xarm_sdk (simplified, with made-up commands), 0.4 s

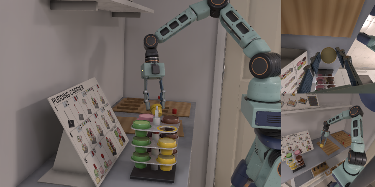R 484 28 141, -14 34 -93, -92 -40 0, 53. Base. Camera 368 1407 474, 13 -97 -20, -99 -14 3
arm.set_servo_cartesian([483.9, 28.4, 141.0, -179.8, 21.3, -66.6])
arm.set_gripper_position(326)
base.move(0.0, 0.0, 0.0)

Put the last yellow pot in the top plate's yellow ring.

arm.set_servo_cartesian([434.4, 108.5, 179.0, -179.8, 11.1, -62.1])
arm.set_gripper_position(266)
base.move(0.0, 0.1, 0.0)
